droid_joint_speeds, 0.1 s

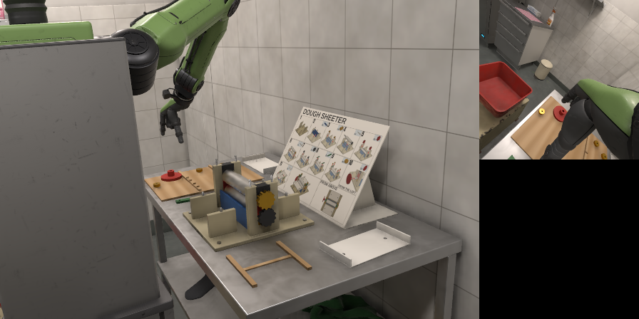R joints -43 127 103 -2 120, 540 -369 221, 6 3 -100, 98 20 7, 72, tips 15 -12 123, 15 105 124, 6 44 75, -10 40 66. Torso joints 804. Base. Camera -804 28 533, 87 -41 -28, -44 -89 -6

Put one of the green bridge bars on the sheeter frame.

[-0.04, 0.09, -0.02, -0.01, 0.08, 0.26, 0.000, 0.000, 0.000, 0.000, 0.000, 0.000, 0.000, 0.000, 0.000, 0.000, 0.000, 0.000, 0.000, -0.003, 0.000, -0.01]
